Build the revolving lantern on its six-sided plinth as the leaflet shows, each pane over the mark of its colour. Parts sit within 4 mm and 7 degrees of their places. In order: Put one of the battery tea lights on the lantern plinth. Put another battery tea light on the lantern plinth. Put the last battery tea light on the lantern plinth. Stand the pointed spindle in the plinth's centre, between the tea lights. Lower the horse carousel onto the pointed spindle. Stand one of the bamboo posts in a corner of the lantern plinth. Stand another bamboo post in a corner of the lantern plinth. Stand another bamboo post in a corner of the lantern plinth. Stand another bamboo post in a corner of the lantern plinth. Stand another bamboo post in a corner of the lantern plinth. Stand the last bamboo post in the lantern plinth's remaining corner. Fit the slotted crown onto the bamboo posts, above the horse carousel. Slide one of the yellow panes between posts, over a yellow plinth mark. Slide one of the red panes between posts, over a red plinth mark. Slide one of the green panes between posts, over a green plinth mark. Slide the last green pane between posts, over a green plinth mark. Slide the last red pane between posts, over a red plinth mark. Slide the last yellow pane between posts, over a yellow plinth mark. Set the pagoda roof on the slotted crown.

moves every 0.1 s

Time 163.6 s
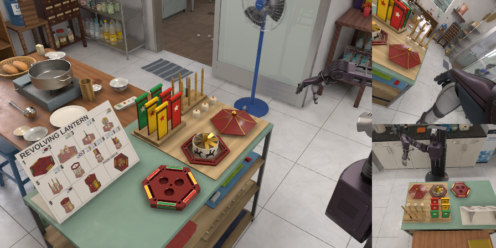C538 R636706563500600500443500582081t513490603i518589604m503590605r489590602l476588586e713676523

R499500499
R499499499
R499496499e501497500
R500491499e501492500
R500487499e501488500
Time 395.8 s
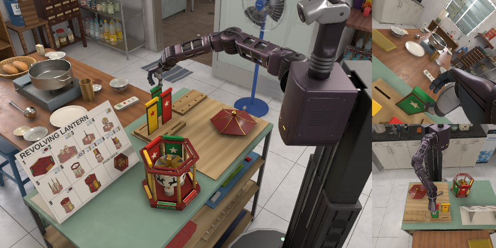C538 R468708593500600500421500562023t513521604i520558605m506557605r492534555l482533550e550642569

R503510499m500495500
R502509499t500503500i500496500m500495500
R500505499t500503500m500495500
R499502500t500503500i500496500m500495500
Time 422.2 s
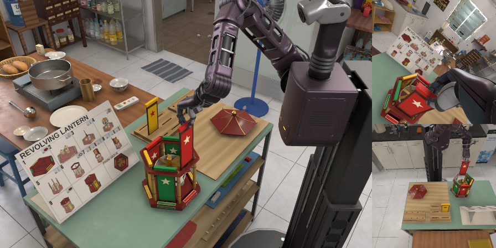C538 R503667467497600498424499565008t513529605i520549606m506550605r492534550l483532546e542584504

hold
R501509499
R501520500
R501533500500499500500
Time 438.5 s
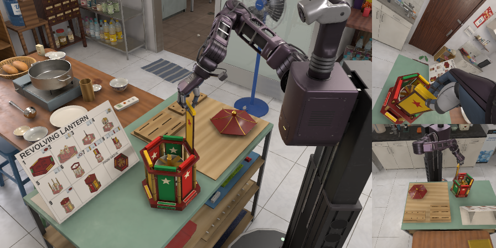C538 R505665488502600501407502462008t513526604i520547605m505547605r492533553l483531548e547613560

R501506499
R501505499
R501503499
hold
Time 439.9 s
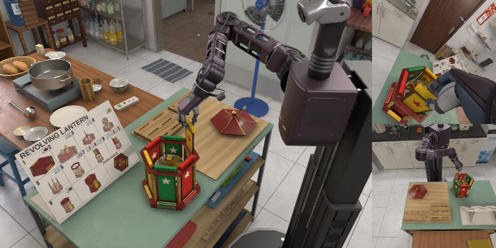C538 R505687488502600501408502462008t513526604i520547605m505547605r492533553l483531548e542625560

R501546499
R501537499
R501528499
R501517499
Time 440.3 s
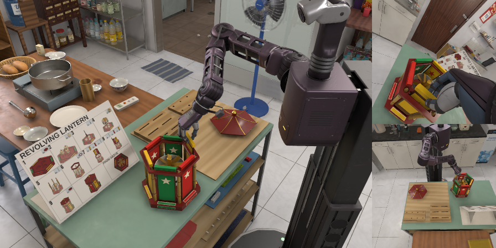C538 R505703488502600501408502462008t513526604i520547605m505547605r492533553l483531548e539635559

R501507499
hold
hold
R501500499
R501501499
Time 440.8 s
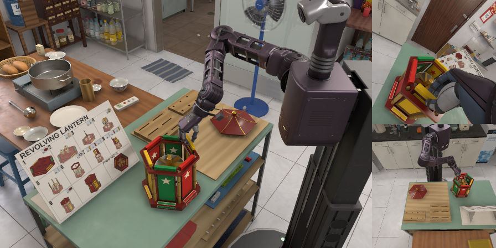C538 R505705488502600501408502462008t513526604i520547605m505547605r492533553l483531548e539637559

R501503499
R501503499
R501503499
R501504499
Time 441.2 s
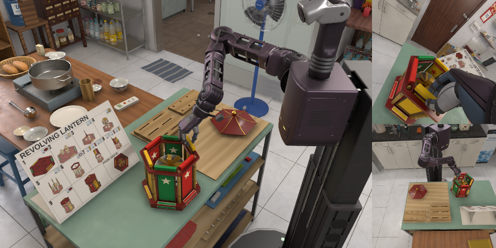C538 R505706488502600501408502462008t513526604i520547605m505547605r492533553l483531548e539638559

R501505499
R500506499
R500506499
R500506499
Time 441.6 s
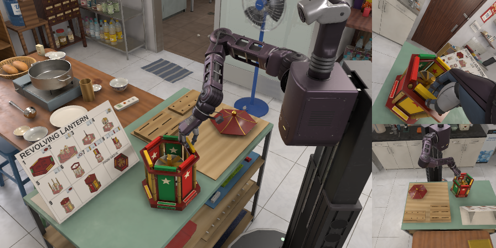C538 R505708488502600501408502462008t513526604i520547605m505547605r492533553l483531548e539640559

R501506499e499501499
R501506499
hold
hold
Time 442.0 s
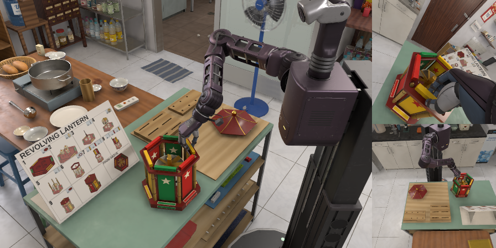C538 R505710488502600501408502462008t512526604i520547605m505547605r492533553l483531548e538640559

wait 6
Rt500505499i500498499m500497499
Rt500501500i500499500m500499500
Rt500499500i500501500m500501500
Rt500497500i500504500m500504500
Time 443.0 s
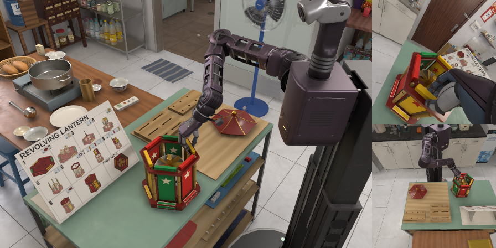C538 R505710488502600501408502462010t512525605i520547605m505547605r492533553l483531548e538640559

Rt500495500i500507500m500507500
Rt500483500i500520500m500519500r500500501l500501501
Rt500486500i500519500m500519500r500500502
hold
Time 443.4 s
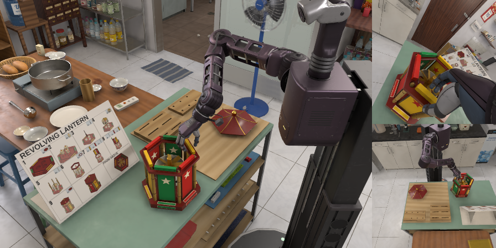C538 R505710488502600501408502462040t512512605i520565605m505564605r492533554l483532549e538640559

Rl500501501
hold
Rr500500501
hold
R501499499
hold
R501497499
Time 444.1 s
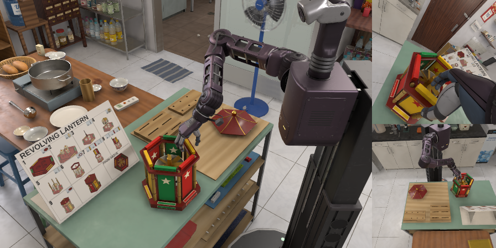C538 R505710488502600501408502462049t512508604i520570605m505570605r492533555l482533550e538640559

R500492499
R500485500
R499479505500503500500
R498478513500506500500
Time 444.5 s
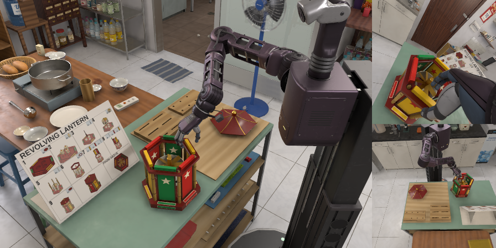C538 R505705489502600501407502463049t512508604i520570605m505570605r492533556l482533550e540637560

R497485526500510500500
R496496539500513500500
R497508548500516501500e531505525
R499518551500517501500e531510522
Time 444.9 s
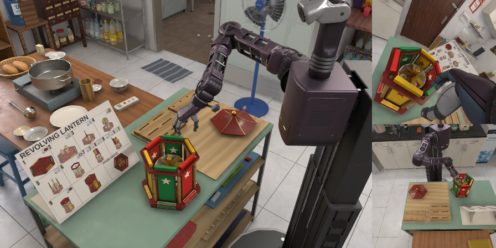C538 R504703503502600500402502479049t512508604i520570605m505570605r492533556l482533550e549636568

R502524549500519500500
R505526546500520500500
R508527542501520500500
R510527540501520500500
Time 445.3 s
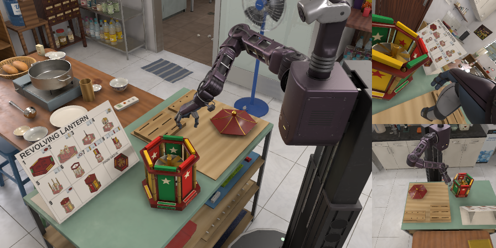C538 R505713523502600499400502506049t512508604i520570605m505570605r492533556l482533550e560642575

R512527538500520500500
R513528537500520500500
R514527535501520500500e514509505
R515526534501520501500e511505504
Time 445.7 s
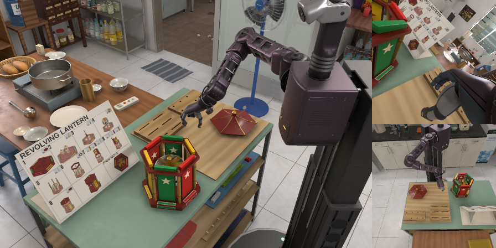C538 R510724538501600499406502533049t512508604i520570605m505570605r492533556l482533550e568647578

R517525533501520501500e512506504
R518525533500520500500
R520525533500520500500
R522524534501520500500
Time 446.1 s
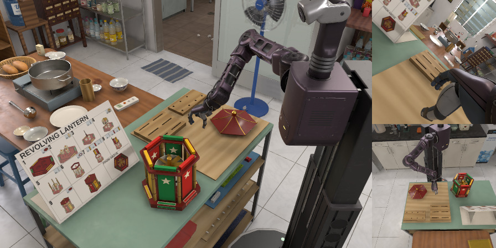C538 R517735552500600498419501558049t512508604i520570605m505570605r492533556l482533550e572650579

R525522534501520500500
R528519534500520500500
R533516533500520500500
R537512533501520500500
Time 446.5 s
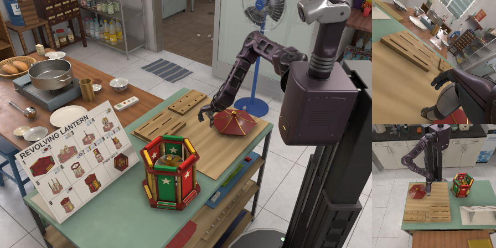C538 R528743566500600499438501578049t512508604i520570605m505570605r492533556l482533550e579651581

R541506532501519500500
R545499530500519499500
R547491526500518500500
R547487522501517500500
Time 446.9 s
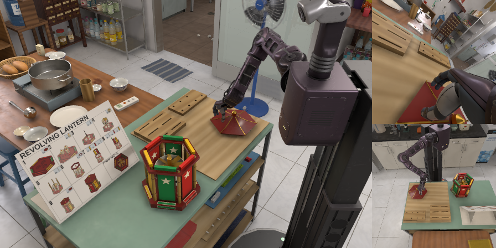C538 R546743578500600499461501592049t512508604i520570605m505570605r492533556l482533550e591648583

R542485516501514500500
R533487511500510499500
R523491507500507499500
R515495503
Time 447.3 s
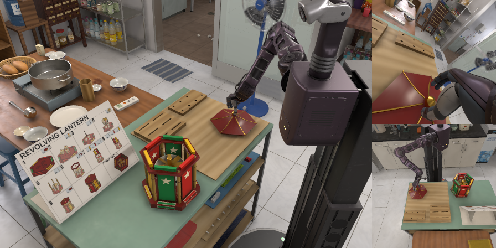C538 R560738584500600500476500597049t512508604i520570605m505570605r492533556l482533550e602642583

R507498501500502500500
hold
hold
hold
hold
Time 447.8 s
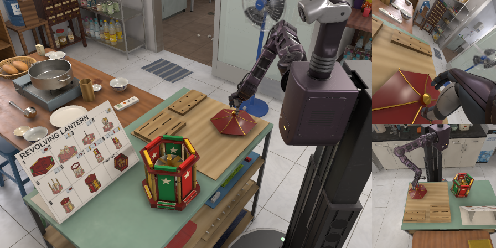C538 R562738584500600499477500597049t512508604i520570605m505570605r492533556l482533550e604641583

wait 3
R499503499t500505500i500495500m500495500
R500507499501500499500
R500510499t500505500i500495500m500495500
R500512499t500504500i500495500m500495500
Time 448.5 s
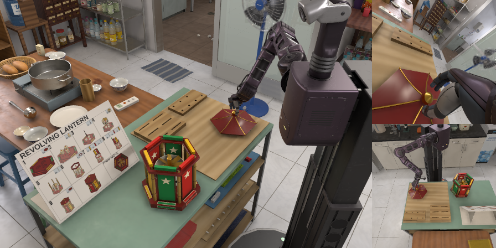C538 R562740584500600500477500597039t512513605i520565605m505565605r492533556l482533550e601643583

R500510499t500504500i500495500m500495500
R500508499t500504500i500495500m500495500
R500504499t500504500i500496500m500495500
Rt500504500i500496500m500495500
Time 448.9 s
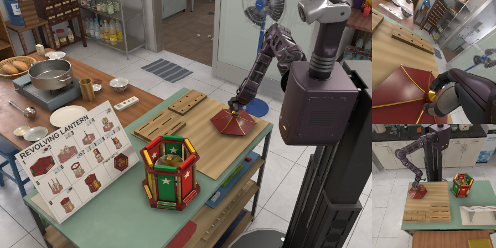C538 R562744585500600500477500597029t512518605i520559605m505559605r492533556l482533550e598644583

Rt500505500i500496500m500495500
Rt500505500i500496500m500495500
Rt500505500i500496500m500495500
Rt500500499i500495500m501500500
Ri500497500m500501500
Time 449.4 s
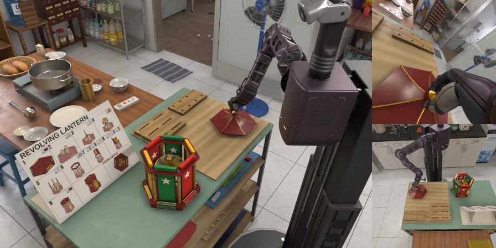C538 R562744585500600500477500597020t513521605i520553606m505554606r492533556l482533550e598644583

Rt501510498i499498499m500495498r500501499l500500499
Rt502518496i499495498m499491497r500500498l500500498
Rt501514497i499496499m500494498r500500497
Rt501514496i499494498m500493497l501500498
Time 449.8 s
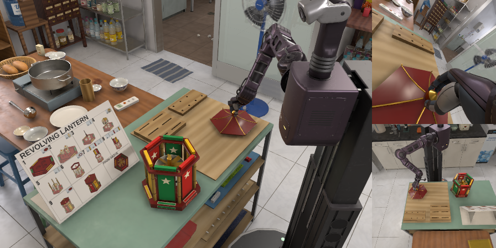C538 R562744584500600500477500597017t513523604i520553605m505553606r492533553l482533548e598645583

R499496499500499500500t501515496i499493498m500492497r500500498l501500498
R498488499500498500500r500500498
R490478495500495500500t501516495r500500498l500500498
R479470489500491500500m499491496r500500498l500500498
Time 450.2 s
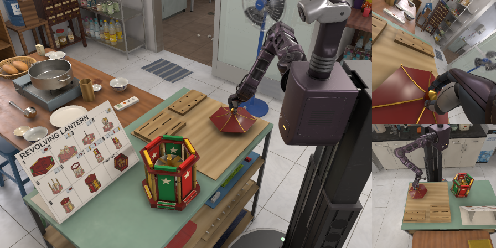C538 R559738584501600500473500596017t513524604i520553605m505553606r492533551l483533546e602642583

R467466483500486500500t501517495i499492498r500500498
R459466480500482500500t501519494i499491497m500489496r500501498l500500498
R456469477500480500500t501520493i498490496m500489495l500501498
R457471475500480500500r500501499
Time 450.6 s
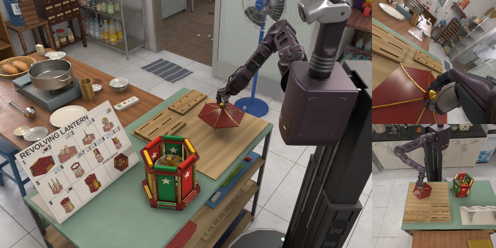C538 R544725576501600500450500587016t512524604i520553605m505553606r492534549l482534544e603641583

R461473475500480501500t502520493i498491497r500501499
R463473474500479501500l500501499
R466473474500479500500
R468473473500479500500r499501499
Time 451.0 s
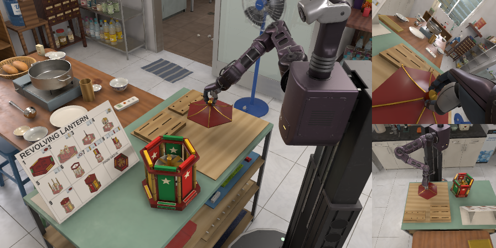C538 R529714566501600500427500569016t513524604i520553605m505553605r492535548l482535543e598642583

R471473472500479500500
R474473472500479501500
R476474471500480501500
R478475470500480500500
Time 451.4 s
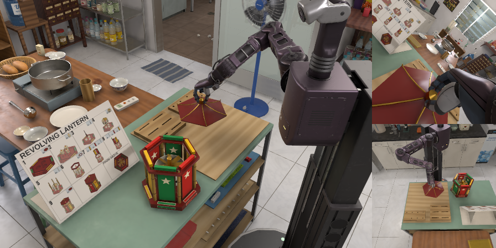C538 R519704555500600501411500546016t513524604i520553605m505553605r491536547l482535543e593642583

R478475468500479500500
R479475468500479500500
R480477467499480500500
R481478466499480500500
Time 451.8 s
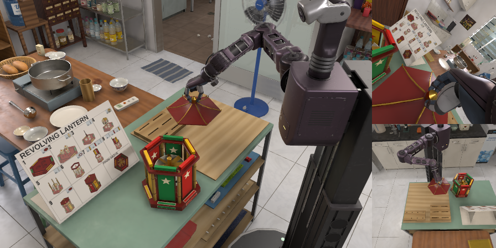C538 R510695542500600500402500518016t513524604i520553605m505553605r491536547l482535543e585643583

R482479464500479500500
R483480463500479500500
R483482460500479500500e470498493
R483484459500480500500t500520493e468497491
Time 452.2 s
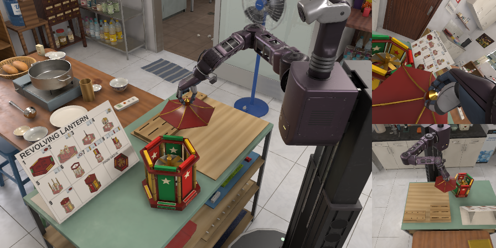C538 R503687527500600500401500489016t513524604i520553605m505553605r491536547l482535543e574643580

R483487457500480500500e465496488
R483489455500480500500e464496486
R483491452499479501500
R483493450499479501500
